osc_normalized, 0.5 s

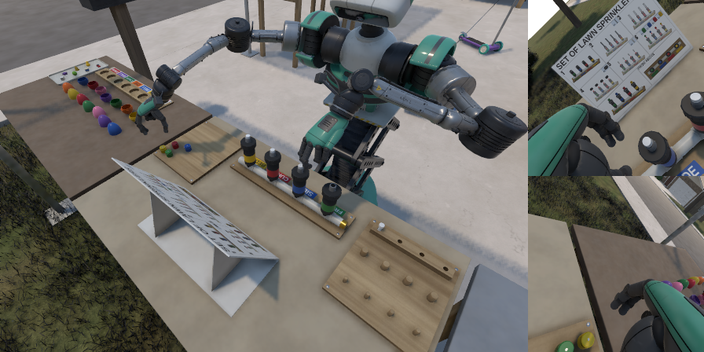R 691 -473 106, 0 -1 -100, 69 -72 1, 59, tips 15 10 125, 24 84 126, 7 84 125, -10 40 66, -22 39 59. L 526 111 198, 0 -1 -100, -99 15 0, 32, tips 15 -24 124, 24 -70 125, 6 -71 126, -10 -40 64, -22 -40 58. Base. Camera 991 375 699, -48 -48 -73, -67 74 -3

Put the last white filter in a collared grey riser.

[0.000, 0.000, 0.000, 0.000, 0.000, 0.000, -0.23, 0.000, 0.000, 0.000, 0.000, 0.000, 0.000, 0.000, 0.000, 0.000, 0.000, 0.000, 0.000, 0.000, 0.000, 0.000, -0.139, 0.676, -0.121, 0.004, 0.001, 0.331, 0.32, 0.000, 0.000, 0.000, 0.000, 0.000, 0.000, 0.000, 0.000, 0.000, 0.000, -0.001, 0.009, -0.001, 0.006, 0.004, 0.000, 0.000, 0.000]
